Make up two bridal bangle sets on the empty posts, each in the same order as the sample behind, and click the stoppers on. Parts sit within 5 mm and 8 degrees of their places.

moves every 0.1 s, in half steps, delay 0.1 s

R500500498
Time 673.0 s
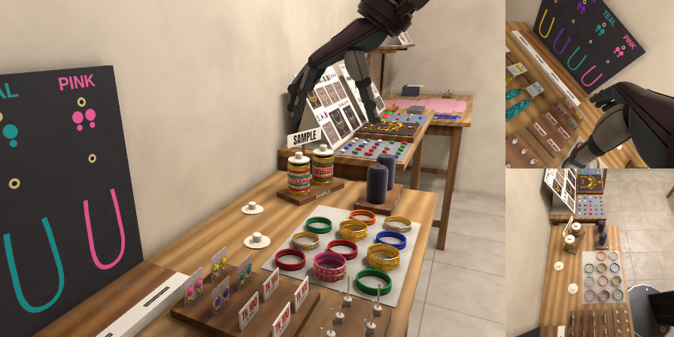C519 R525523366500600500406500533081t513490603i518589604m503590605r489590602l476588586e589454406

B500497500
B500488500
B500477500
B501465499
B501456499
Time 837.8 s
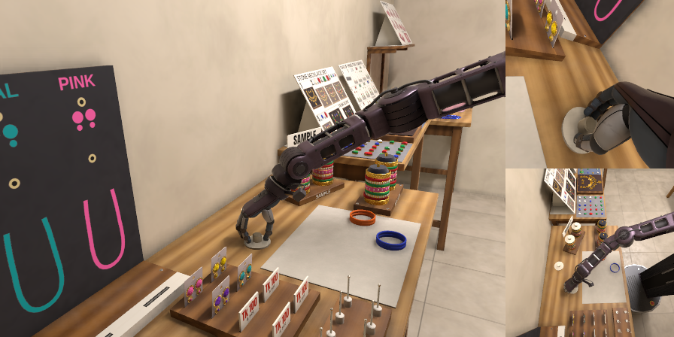C519 R499610445500600500400500491029t513520604i517560605m504561605r489562602l476564592e582539453

R502502498t503530488i499484495m500493497r500496500l501496500
R504488500t503529488i499485496m500491498e501484514
R508468503t503525489i500485495e505466536
R526448516t503520492m501492498r500498500l500498500
R553436533t502515494i500486495
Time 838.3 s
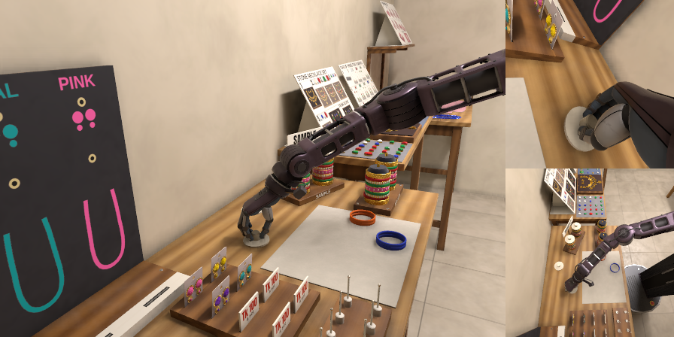C519 R499608445500600500400500491014t513530602i517555605m503557605r489553602l477554592e583536456

R579434549t502518493i499485495m501491497
R592442558t502522490i498484494m500491497
R596448561t503523489i498483494
R594454561t503525488i498482493m500489496r500498500l500498500
R596458561
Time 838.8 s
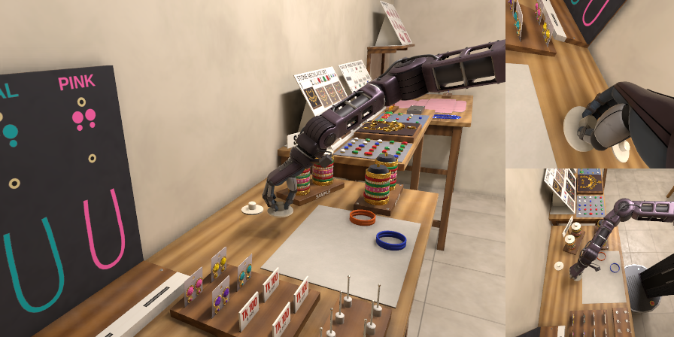C519 R517594457500600501400500491014t513529603i517554605m503556605r489552602l477553592e598523481

R596462561e596462561
R598462563
R599464565
R599468565t502524489i501482494m501491497
R601470565
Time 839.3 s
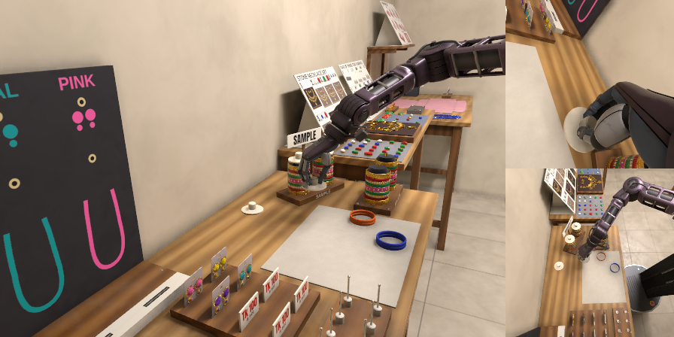C519 R540585473500600500400500492013t513529603i516554605m503556605r489550602l477551592e622515495

R599472565
R601472565t502522491i500484494
R599474565t502520492i500485495m501491497
R599476565t502519493i500486495m501492497
R599478567t502518493i499487495
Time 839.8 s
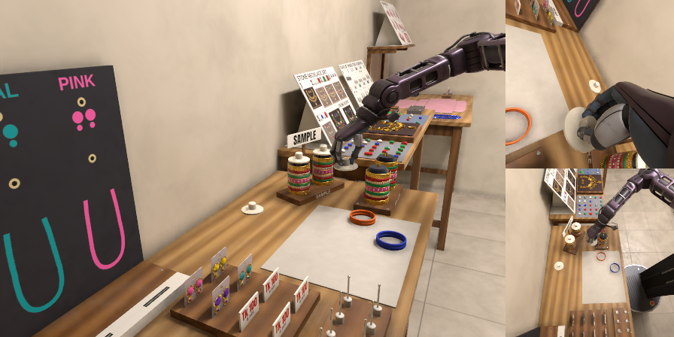C519 R565578490500600500400500492014t513529603i518554605m503556605r489550602l477551592e650512500

R601480567t502517494i499488496m500493498
R599484565t502516494i499489496
R596490563
R586498556
R566506544t501510497i499493498m500495498
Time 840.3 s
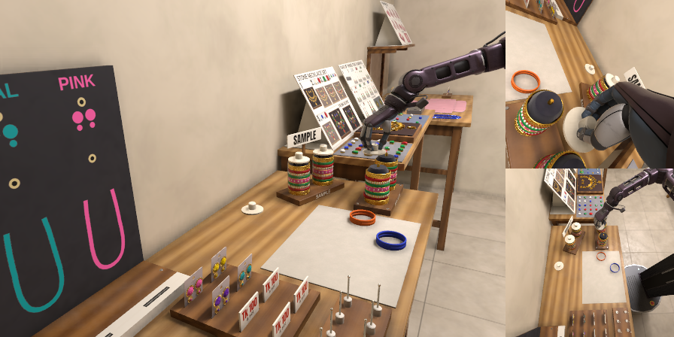C519 R589574506500600500400500491014t513528604i518553605m503556605r489550602l477551592e674511495

R541508528i499492498e525506488
R517504512
R504500502
hold
hold
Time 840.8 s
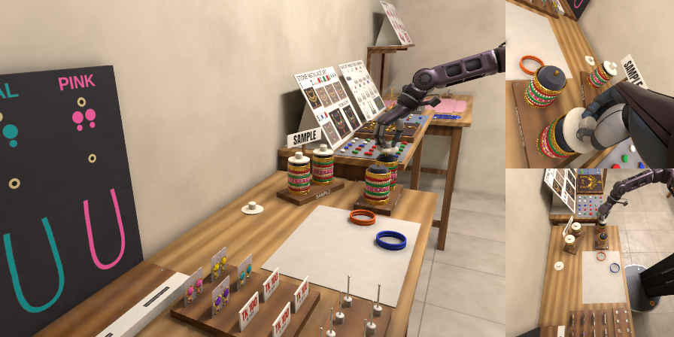C519 R599575513500600500400500491015t513527604i518553605m503555605r489550602l477551592e680511492

R498510498
R498518498498500500500
R498522498
R500520498
hold
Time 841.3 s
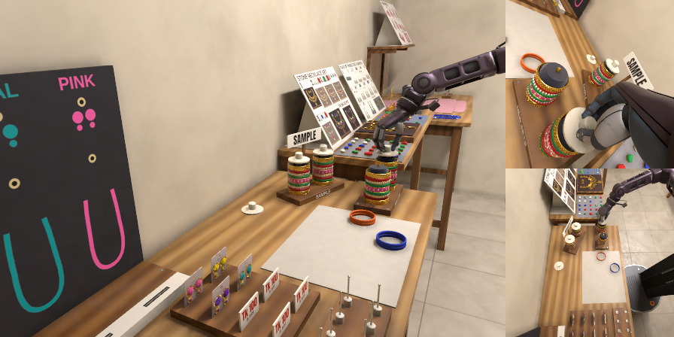C519 R599578513500600499400500491015t513527604i518553605m503555605r489550602l477551592e679512493

R500504498
hold
hold
R500508498
R500514498
R500520498t502513496i499492497m501496499
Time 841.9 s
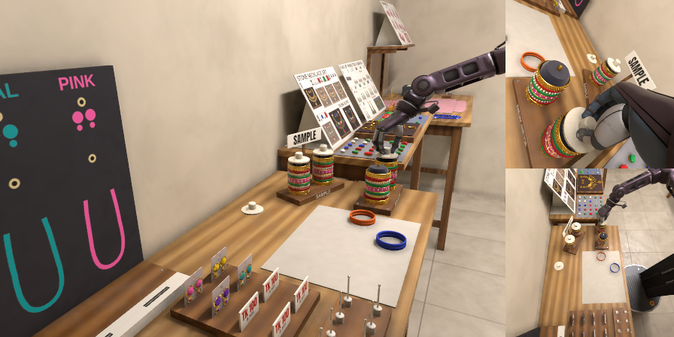C519 R599580513499600499400499491015t513527604i518553605m503555605r489550602l477551592e678512493

R500524498t502517494i499490497
Rt502520492i500490496m501495498
Rt503523490i500488496m500494498
R502514500t503524490m500493498
R502504498t503527488i499486495m500492498
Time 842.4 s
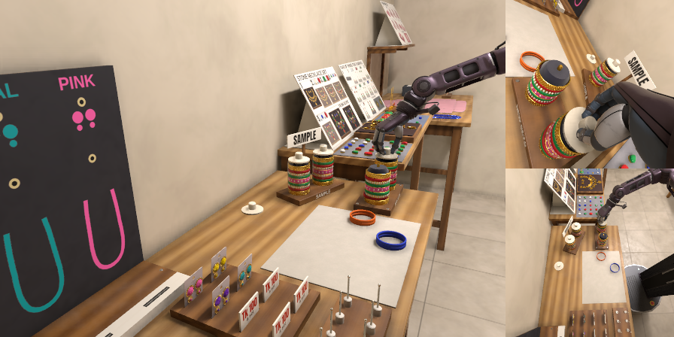C519 R599580513499600499400499492014t513527604i518553605m503555604r489550602l477551592e678512493

R500496498t503527487i499485494
R500488498t503527488i499484494m501491497r500499500l500499500
R500486498t502524489i499485495
Rt502522491i499486495
Rt501519492i498487496m500491497
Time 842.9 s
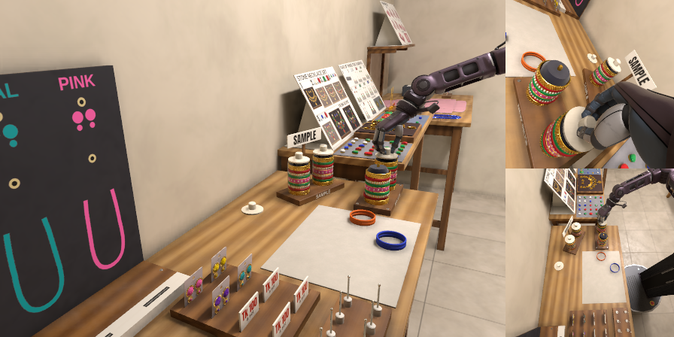C519 R599580513500600499400500491014t513529604i519554605m503556605r489549602l477550592e679512493

Rt501516494i499488496m500492497
Rt501514495i499489497
Rt500508498i500494499m500496499
Rt500501500i500501500m501500500
R500490498t500499500i500503500m500503500r500502500l500502500
R500492498t500497499i500505499m500505499r500505500l500505500
R500490498t500489499i500510499m500511499r500511500l499514500
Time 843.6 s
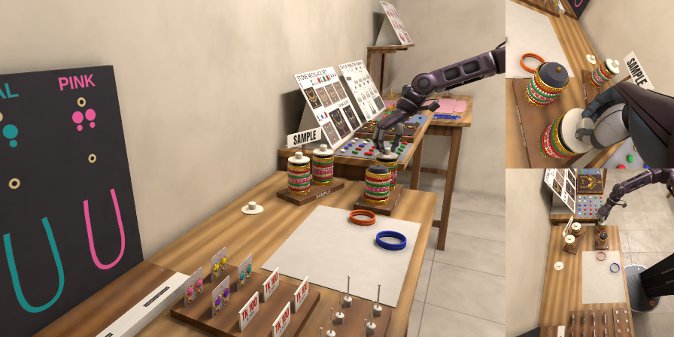C519 R599578513500600499400500491018t514526604i518556606m503558606r489550602l477551592e679511493

R500480498t499487500i500508500m500507500l499513500
R500466498t499491500i499505500m500503500r500510500l500510500
R500452496r500507500
R500448496r500504500
R500452498
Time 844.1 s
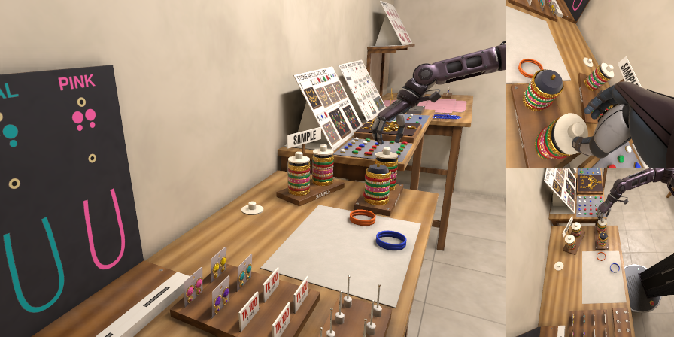C519 R599570513500600499400500491037t513515604i518564605m503564605r489563602l476565592e681511492

R500466498t500500501
hold
hold
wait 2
B500499503
B498495513
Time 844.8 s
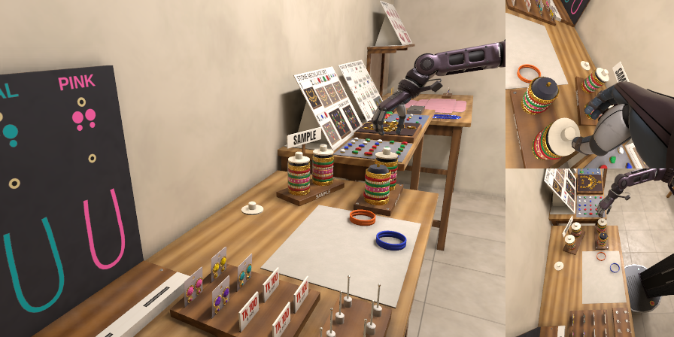C519 R599565513500600499400500491037t513515605i517564605m503564605r489564602l477565592e682510491

B496490527
B494485542
B493481554
B491478563
B491475569
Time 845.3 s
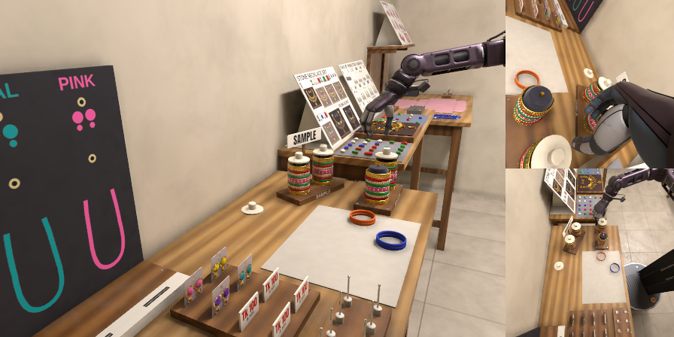C519 R588565511500600499402500480037t513515605i517564605m503564605r489564602l477565592e672511499

B491474572
B491474573
B490475570
B491477565
B493480556
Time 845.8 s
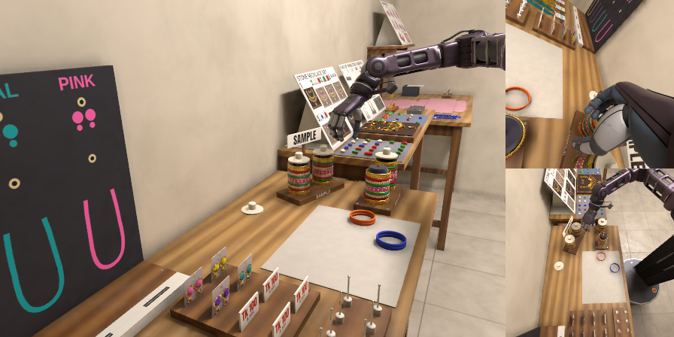C519 R563565502500600499411500455037t513515605i517564605m503564605r489564602l477565592e648510513

B494484544
B495489531
B497494518
hold
hold
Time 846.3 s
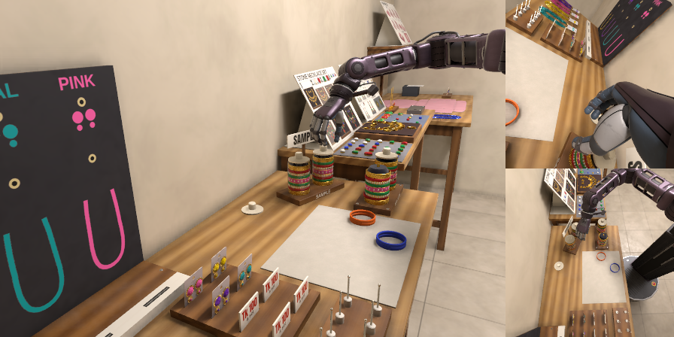C519 R551565494500600499419500442037t513515605i517564605m503564605r489564602l477565592e633510517

hold
hold
R478504498500506500500
R453508494500514500500
R429520493500526500500
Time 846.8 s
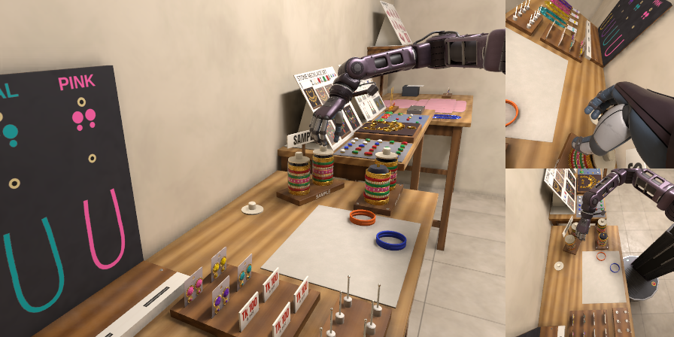C519 R550565494500600499418500443037t513515605i517564605m503564605r489564602l477565592e632510517

R417530494502534500500
R415536494502538500500
R419540492502538502500
R425542493500538502500
R429544493500540502500
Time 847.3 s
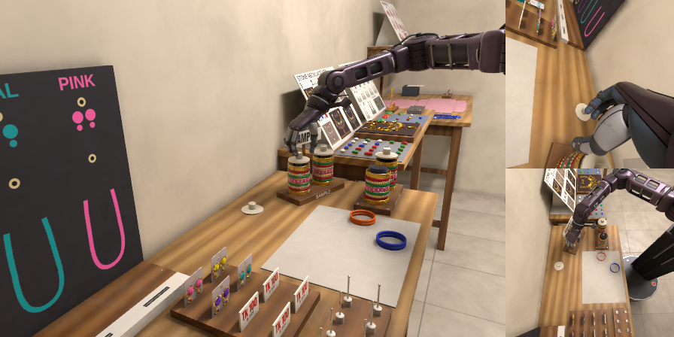C519 R531573493501600499406501467037t513515605i517564605m503564605r489564602l477565592e615511514

R433544494502540502500
R431546494502540502500
R431548494502540502500
R429550493502538502500e421520447
R427554493502538502500
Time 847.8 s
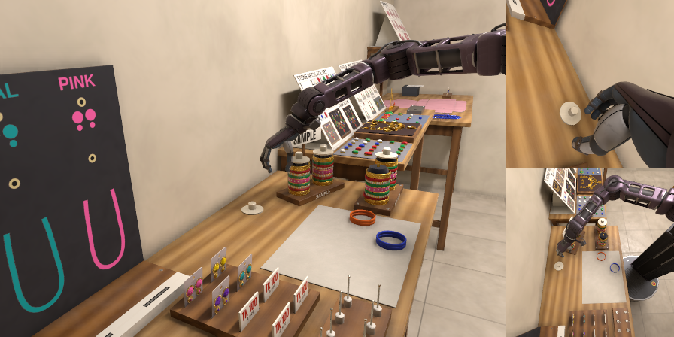C519 R514584492501600499400501500037t513515605i517564605m503564605r489564602l477565592e598516506

R425556495502536502500
R435550496502528502500
R451538497502516502500
R474518496502508502500
R490506499
